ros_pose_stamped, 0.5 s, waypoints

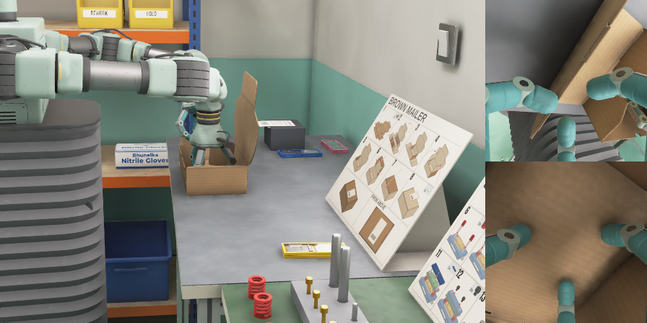R 493 78 767, 0 0 -100, -100 6 0, 70, tips 0 -43 146, 38 22 146, -37 21 146. L 505 324 806, -2 -44 -90, 84 -49 22, 33, tips 0 28 133, 14 -9 123, -24 -14 132. Base. Camera 214 -1596 1288, 21 94 -27, 98 -21 2
right_pose: {position: {x: 0.4928, y: 0.0779, z: 0.7666}, orientation: {x: 0.687, y: -0.727, z: -0.002, w: 0.001}}
right_gripper: {position: 0.0702}
right_thumb: {thumb_x: 0.0000, thumb_y: -0.0434, thumb_z: 0.1458}
right_index: {index_x: 0.0379, index_y: 0.0216, index_z: 0.1456}
right_middle: {middle_x: -0.0366, middle_y: 0.0213, middle_z: 0.1456}
left_pose: {position: {x: 0.5049, y: 0.3236, z: 0.8064}, orientation: {x: 0.857, y: 0.465, z: -0.114, w: 0.193}}
left_gripper: {position: 0.0325}
left_thumb: {thumb_x: 0.0000, thumb_y: 0.0281, thumb_z: 0.1328}
left_index: {index_x: 0.0141, index_y: -0.0087, index_z: 0.1233}
left_middle: {middle_x: -0.0244, middle_y: -0.0140, middle_z: 0.1324}
base: {forward: 0.0000, left: 0.0000, turn_left: 0.000}

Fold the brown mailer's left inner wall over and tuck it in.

right_pose: {position: {x: 0.4929, y: 0.0769, z: 0.7570}, orientation: {x: 0.686, y: -0.728, z: -0.001, w: 0.000}}
right_gripper: {position: 0.0703}
right_thumb: {thumb_x: 0.0000, thumb_y: -0.0424, thumb_z: 0.1458}
right_index: {index_x: 0.0342, index_y: 0.0208, index_z: 0.1466}
right_middle: {middle_x: -0.0416, middle_y: 0.0213, middle_z: 0.1466}
left_pose: {position: {x: 0.5035, y: 0.2878, z: 0.7951}, orientation: {x: 0.866, y: 0.470, z: -0.091, w: 0.149}}
left_gripper: {position: 0.0384}
left_thumb: {thumb_x: 0.0000, thumb_y: 0.0283, thumb_z: 0.1331}
left_index: {index_x: 0.0241, index_y: -0.0131, index_z: 0.1348}
left_middle: {middle_x: -0.0248, middle_y: -0.0142, middle_z: 0.1332}
base: {forward: 0.0000, left: -0.0001, turn_left: 0.000}
